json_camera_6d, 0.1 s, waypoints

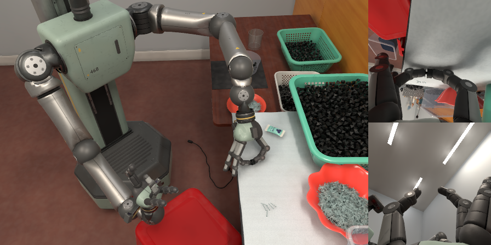R -118 138 792, -7 -67 -74, 78 43 -46, 34, tips 0 -27 145, 23 103 129, 0 25 147, -23 103 129. L 226 136 977, 19 96 20, 95 -23 20, 10, tips 0 13 128, 23 -88 141, 0 -15 130, -23 -78 145. Camera 813, -6 -70 -72
{"right": {"position": [-0.118, 0.138, 0.792], "rotation": [-0.624, 0.609, -0.489, 0.778, 0.429, -0.459], "gripper": 0.034, "thumb": [0.000, -0.027, 0.145], "index": [0.023, 0.103, 0.129], "middle": [0.000, 0.025, 0.147], "ring": [-0.023, 0.103, 0.129]}, "left": {"position": [0.226, 0.136, 0.977], "rotation": [-0.240, -0.148, 0.959, 0.952, -0.232, 0.202], "gripper": 0.010, "thumb": [0.000, 0.013, 0.128], "index": [0.023, -0.088, 0.141], "middle": [0.000, -0.015, 0.130], "ring": [-0.023, -0.078, 0.145]}}

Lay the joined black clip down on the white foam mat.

{"right": {"position": [-0.118, 0.138, 0.792], "rotation": [-0.623, 0.610, -0.490, 0.780, 0.435, -0.449], "gripper": 0.035, "thumb": [0.000, -0.027, 0.145], "index": [0.023, 0.102, 0.130], "middle": [0.000, 0.025, 0.146], "ring": [-0.023, 0.102, 0.130]}, "left": {"position": [0.227, 0.136, 0.977], "rotation": [-0.243, -0.146, 0.959, 0.950, -0.234, 0.206], "gripper": 0.012, "thumb": [0.000, 0.014, 0.128], "index": [0.023, -0.088, 0.141], "middle": [0.000, -0.016, 0.130], "ring": [-0.023, -0.077, 0.146]}}
